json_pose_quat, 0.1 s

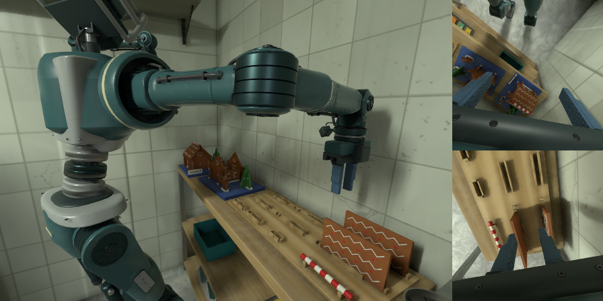R 337 -617 182, 0 1 -100, 90 -43 0, 36. L 308 159 446, 0 0 -100, 0 100 0, 110. Base. Camera -226 -685 385, 77 60 -22, 62 -79 0
{"right": {"position": [0.337, -0.617, 0.182], "rotation": [0.002, -0.846, -0.534, -0.002], "gripper": 0.036}, "left": {"position": [0.308, 0.159, 0.446], "rotation": [0.000, 0.000, 1.000, 0.000], "gripper": 0.110}, "base": [0.000, 0.000, 0.000]}

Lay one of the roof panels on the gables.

{"right": {"position": [0.336, -0.666, 0.168], "rotation": [0.000, -0.848, -0.530, 0.002]}}
